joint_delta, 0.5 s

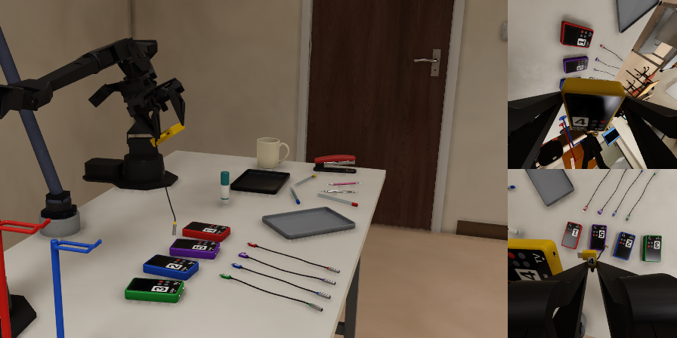R joints 68 15 61 -15 93 -123, 281 -60 284, 31 8 -95, 16 -99 -3, 10. L joints 71 -9 103 -28 48 -9, 270 78 268, 53 -48 -70, 83 12 54, 65. Camera 744 -1435 611, -16 95 -27, 98 17 2

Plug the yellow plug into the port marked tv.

R502512484499505500490 L500500500500500500494
